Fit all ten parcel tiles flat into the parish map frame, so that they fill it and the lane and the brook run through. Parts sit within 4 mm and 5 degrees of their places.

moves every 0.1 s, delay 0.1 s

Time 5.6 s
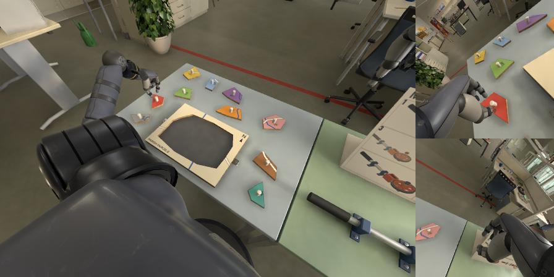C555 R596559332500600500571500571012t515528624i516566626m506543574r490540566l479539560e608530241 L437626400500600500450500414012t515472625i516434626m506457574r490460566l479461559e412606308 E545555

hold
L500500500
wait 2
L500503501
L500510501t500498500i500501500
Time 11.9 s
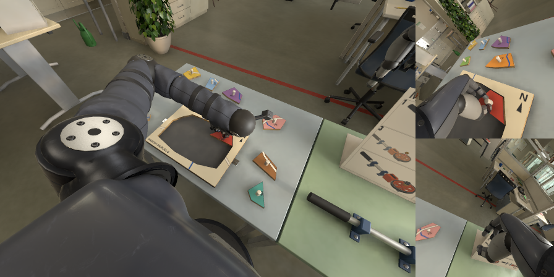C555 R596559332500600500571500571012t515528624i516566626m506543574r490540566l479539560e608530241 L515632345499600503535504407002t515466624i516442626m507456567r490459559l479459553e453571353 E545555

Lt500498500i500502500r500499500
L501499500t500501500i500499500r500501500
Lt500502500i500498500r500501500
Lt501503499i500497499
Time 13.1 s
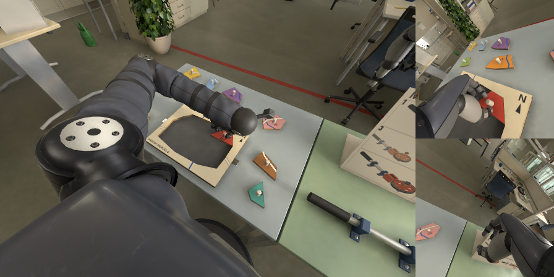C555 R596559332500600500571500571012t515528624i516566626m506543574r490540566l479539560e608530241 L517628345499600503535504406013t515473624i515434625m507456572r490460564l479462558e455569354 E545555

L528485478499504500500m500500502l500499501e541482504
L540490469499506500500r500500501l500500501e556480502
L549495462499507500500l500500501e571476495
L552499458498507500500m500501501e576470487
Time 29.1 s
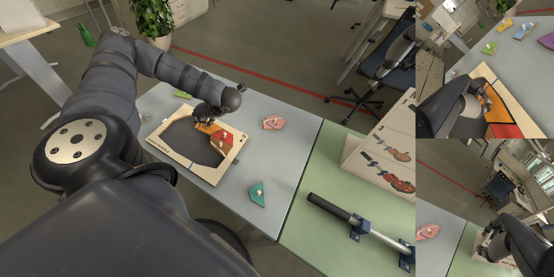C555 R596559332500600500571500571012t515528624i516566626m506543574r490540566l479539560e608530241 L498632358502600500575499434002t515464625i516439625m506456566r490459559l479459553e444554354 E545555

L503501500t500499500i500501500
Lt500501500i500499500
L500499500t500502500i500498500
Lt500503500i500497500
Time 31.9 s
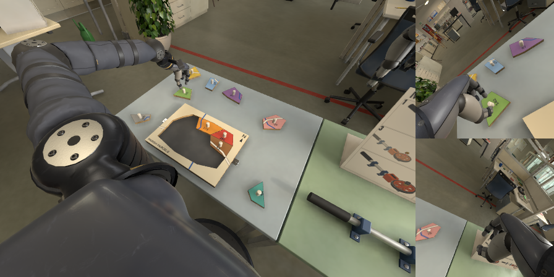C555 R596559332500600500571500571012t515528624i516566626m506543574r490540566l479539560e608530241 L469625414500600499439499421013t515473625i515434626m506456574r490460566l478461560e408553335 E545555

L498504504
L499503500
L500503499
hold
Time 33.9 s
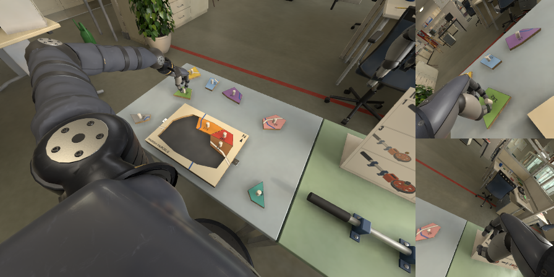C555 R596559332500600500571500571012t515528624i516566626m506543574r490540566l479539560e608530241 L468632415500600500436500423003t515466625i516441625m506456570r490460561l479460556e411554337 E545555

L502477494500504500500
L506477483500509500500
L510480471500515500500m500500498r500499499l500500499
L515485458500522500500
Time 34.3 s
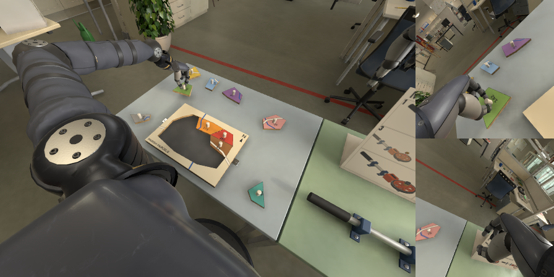C555 R596559332500600500571500571012t515528624i516566626m506543574r490540566l479539560e607530241 L471623409500600500427500432003t515466625i516441625m506455567r490459560l478459554e406553333 E545555

L519491448500528500500
L521496441500531500500
L522499438499533500500
L522500436499534500500e495503493
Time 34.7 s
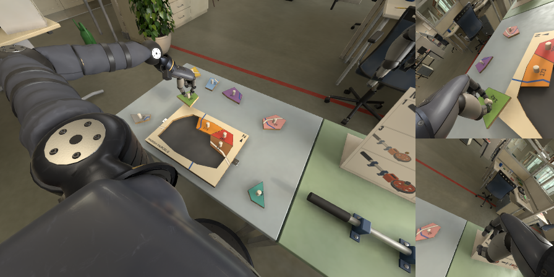C555 R596559332500600500571500571012t515528624i516566626m506543574r490540566l479539560e608530241 L479621385500600501405500470003t515466625i516441625m506455566r490458559l478460554e400553327 E545555

L523500436499534500500e498504495
L523500436499534500500
L523500436499534500500
L522501436498534500500
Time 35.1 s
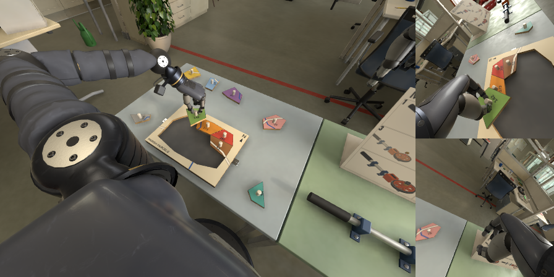C555 R596558332500600500571500571012t515528624i516566626m506543574r490540566l479539560e608530241 L489620358500600501402499519003t515466625i516441625m506455566r490458559l478460554e400553327 E545555

L523500437498533500500
L522501439499532500500
L520501442499531500500
L517504452499525500500
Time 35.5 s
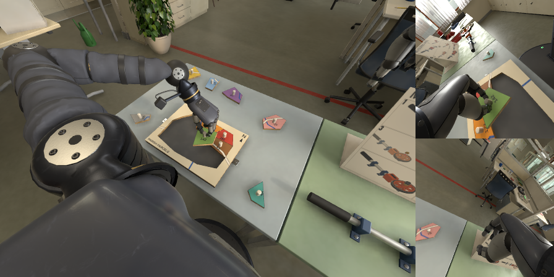C555 R596558332500600500571500571012t515528624i516566626m506543574r490540566l479539560e607530241 L498621332500600501422499562003t515466625i516441625m506455566r490458559l478460554e407553334 E545555

L513508465499519500500
L507511479499511500500
L503513489499505500500
L501511496500502499500
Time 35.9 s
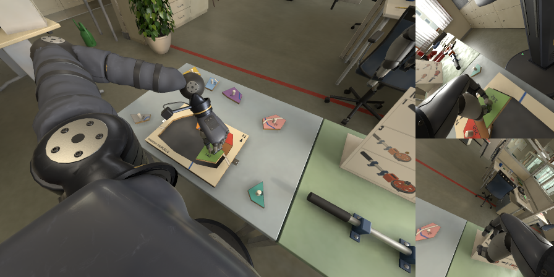C555 R596559332500600500571500571012t515528624i516566626m506543574r490540566l479539560e607530241 L502625321500600500435500576003t515466625i516441625m506455566r490458559l478460554e414554340 E545555

L500509499
L500506500
hold
L500501500
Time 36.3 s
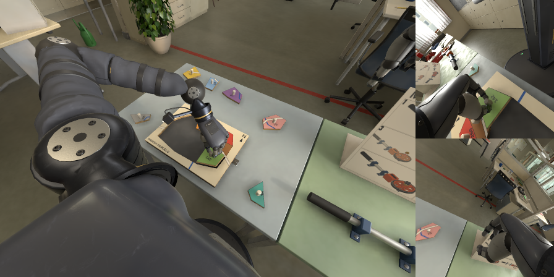C555 R596558332500600500571500571012t515528624i516566626m506543574r490540566l479539560e607530241 L502628321500600500436500577003t515466625i516441625m506455566r490458559l478460554e414554340 E545555

hold
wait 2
L501500500500500501500
hold
L500501500501499501500
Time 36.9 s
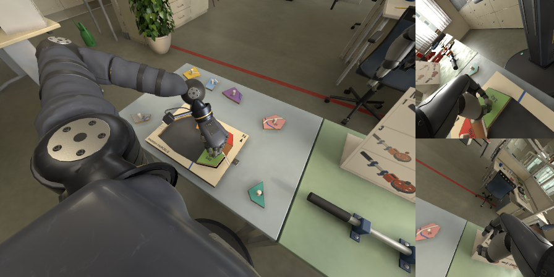C555 R596558332500600500571500571012t515528624i516566626m506543574r490540566l479539560e608530241 L502628321500600500436500577003t515466625i516441625m506455566r490458559l478460554e415554341 E545555

L500502500501499501500
L500503500
L500505500
L500506500
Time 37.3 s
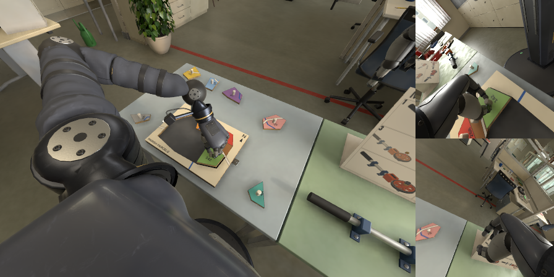C555 R596558332500600500571500571012t515528624i516566626m506543574r490540566l479539560e607530241 L502629321499600501435498576003t515466625i516441625m506455566r490458559l478460554e416554341 E545555

L500506499e504499503
L502505498e505497504
L503503497t501495499i501505499
L502501497t500498500i500502500
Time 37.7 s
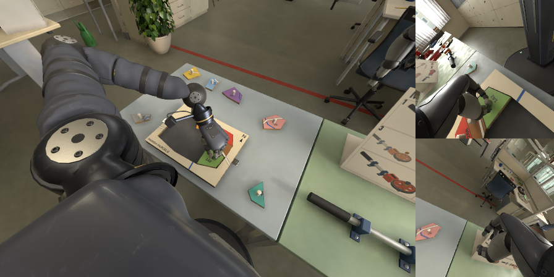C555 R596558332500600500571500571012t515528624i516566626m506543574r490540566l479539560e608530241 L503632321499600501435498576003t515466625i516441625m506455566r490458559l478460554e417554342 E545555

L500499498t500501500i500499500
Lt500502500i500498500
Lt500503499i499496499
Lt500504500i499495500
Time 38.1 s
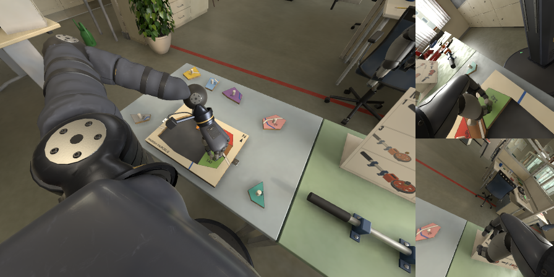C555 R596559332500600500571500571012t515528624i516566626m506543574r490540566l479539560e608530241 L503632320499600501435498576005t515468625i516440626m506455566r490458559l478460554e417554342 E545555

Lt500505500i499494500m500500502r500500502l500500502
Lm500499503r500500503l500500503
Lt501502500i500498500m500501506r500500504l500500503
L500499500m500502504
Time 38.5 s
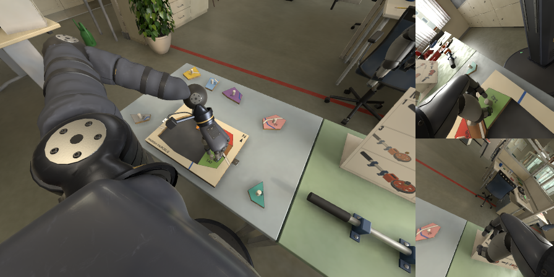C555 R596559332500600500571500571012t515528624i516566626m506543574r490540566l479539560e607530241 L503632320499600501435498576013t514473625i515434626m506455568r490458562l478460556e417554342 E545555

L500496500m500501504r500500502l500500502
L500491500r500500502
L498485501500498500500m500500502
L495482503500496500500r500501501l501500501
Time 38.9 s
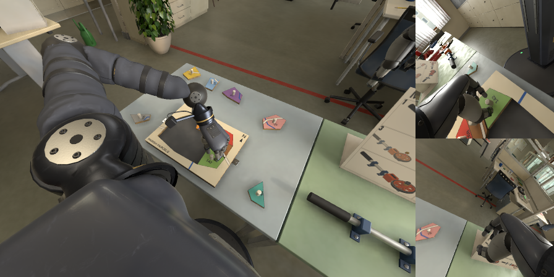C555 R596559332500600500571500571012t515528624i516566626m506543574r490540566l479539560e607530241 L503629320499600501435498576013t515473625i515434626m506457573r490459564l478460558e415553341 E545555

L486486509500489500500m500500501r500501501
L476491516500481500500l501501501
L465495523500472500500
L456498528500464499500
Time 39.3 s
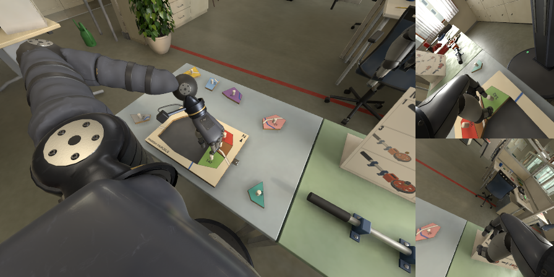C555 R596559332500600500571500571012t515528624i516566626m506543574r490540566l479539560e607530241 L495624325499600501420499560013t515473625i515434626m506457574r490459566l479460559e401553328 E545555

L450500532501459499500e453501431
L448500534501458500500e463500433
L447500535500457500500e474499439
L447500535500457500500e482495447
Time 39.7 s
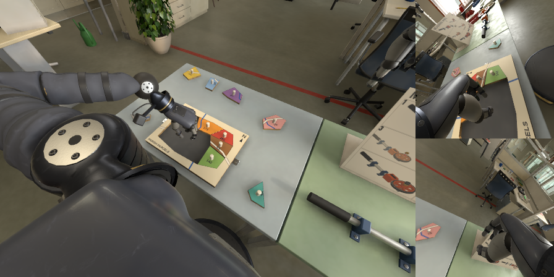C555 R596559332500600500571500571012t515528624i516566626m506543574r490540566l479539560e608530241 L474624340500600500400500504013t515473625i515434626m506457574r490460566l479461559e385554300 E545555

L447500535501457500500e488493456
L447500535501457500500e493493465
L447500535500457500500e495493473
L448500535500457500500e497497481
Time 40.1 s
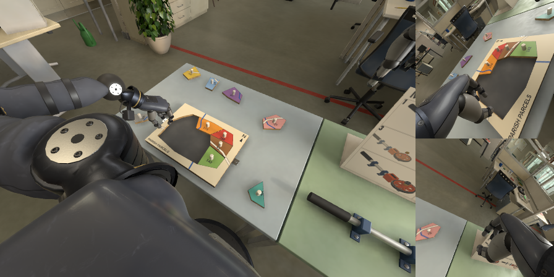C555 R596558332500600500571500571012t515528624i516566626m506543574r490540566l479539560e608530241 L451623354500600500418500443013t515473625i515434626m506457574r490460566l479461559e381551284 E545555

L450500534500459501500e498503488
Re500500500 L453500531500462501500e499509493
L461501526501468501500
L471503520501475501500
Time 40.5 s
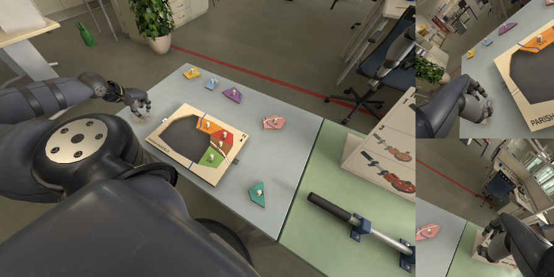C555 R596558332500600500571500571012t515528624i516566626m506543574r490540566l479539560e607530241 L430623368500600499464500407013t515473625i515434626m506457574r490460566l479461559e381553280 E545555

L483505513500485501500
L493504507500493500500
L498504502
L500504500
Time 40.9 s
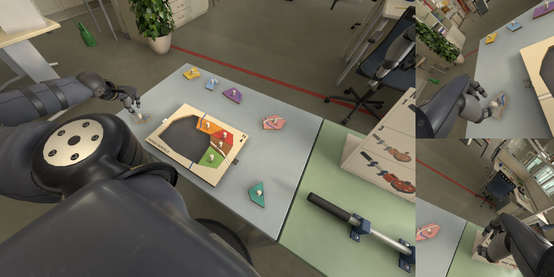C555 R596559332500600500571500571012t515528624i516566626m506543574r490540566l479539560e607530241 L423625373501600500483500401013t515473625i515434626m506457574r490460566l479461559e381555281 E545555

L501503500
hold
L500501500
hold
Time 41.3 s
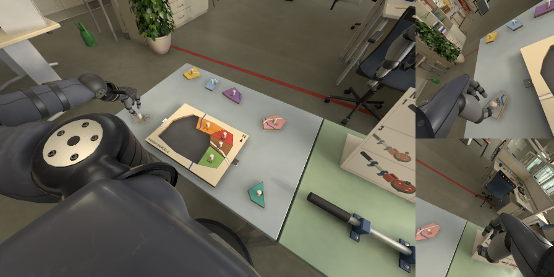C555 R596559332500600500571500571012t515528624i516566626m506543574r490540566l479539560e608530241 L423626373500600500483500402013t515473625i515434626m506457574r490460566l479461559e381556281 E545555

hold
hold
L500506500
L500512501t500494500i500505500
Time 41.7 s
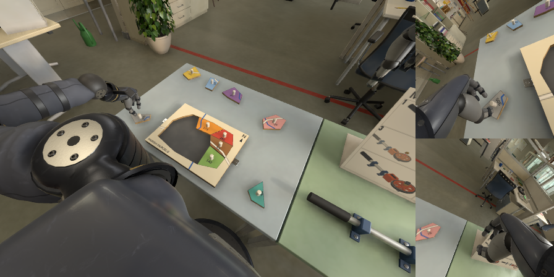C555 R596559332500600500571500571012t515528624i516566626m506543574r490540566l479539560e607530241 L423628373500600500483500402013t515473625i515434626m506457574r490460566l479461559e381556281 E545555

L500516501e501509503
L500515500t499494500i500506500
L500511500t500494500i501506500
L500505500t500494500i501506500
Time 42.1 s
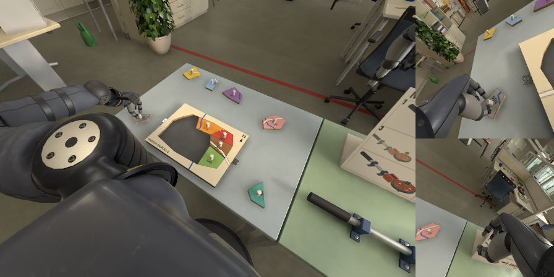C555 R596559332500600500571500571012t515528624i516566626m506543574r490540566l479539560e608530241 L423634373500600500483500402004t515467625i516440626m506457574r490460566l479461559e381559283 E545555

Lt500498499i500503499
Lt500494498i500506498m500500499r500500499
Lt501493497i501507497m500500497r500500497l500500497
Lt501492498i501507498
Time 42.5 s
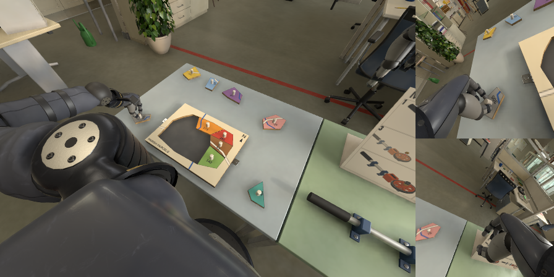C555 R596559332500600500571500571012t515528624i516566626m506543574r490540566l479539560e608530241 L423634373500600500483500402002t515466625i516441626m506456573r490460565l479461559e381559283 E545555

L500499500m500500497r500500497
L500495500m500500497r500500497l501499498
L500490499
L502482498500501500500m500500497r500499498l500499498
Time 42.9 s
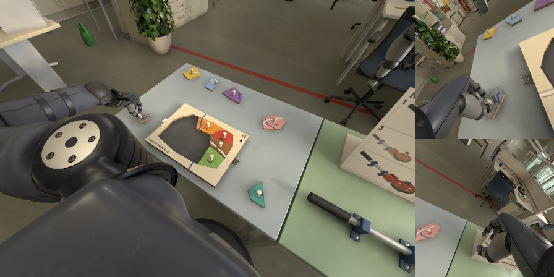C555 R596559332500600500571500571012t515528624i516566626m506543574r490540566l479539560e608530241 L423632373500600500483500402002t515465625i516441626m506456569r490460561l479460555e381558282 E545555

L505477497500504500500
L512477492500511500500e499487495
L519481486500518500500m500500498r499499499l500500499e499486495
Re500501500 L529486480500526500500e500485497
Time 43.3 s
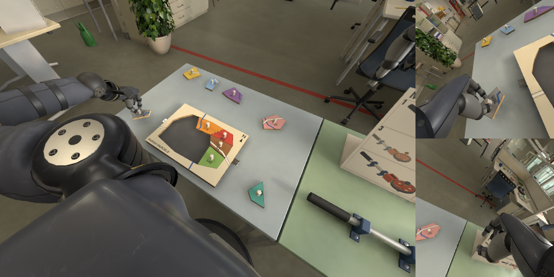C555 R596559332500600500571500571012t515528624i516566626m506543574r490540566l479539560e608530241 L428623369500600500468500405002t515465625i516441626m506456567r490459560l478459554e381553280 E545555

L537492474500533500500e501488501
L542496471500538500500e501495504
Re500499499 L544499470500540500500e501502510
L546500469500540499500e501509516
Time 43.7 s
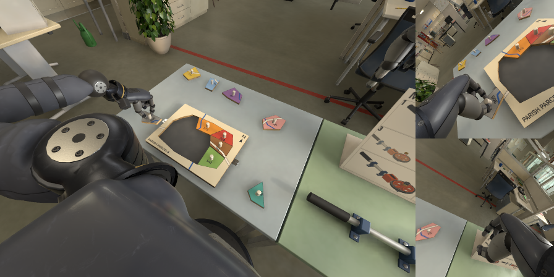C555 R596559332500600500571500571012t515528624i516566626m506543574r490540566l479539560e608530241 L445621358499600501424500435002t515465625i516441626m506456566r490458559l478459554e381550282 E545555

L546500469499540499500e503509523
L545500469499541500500e506509531
L545500469499541500500e508508537
L545500469499541500500e512508543
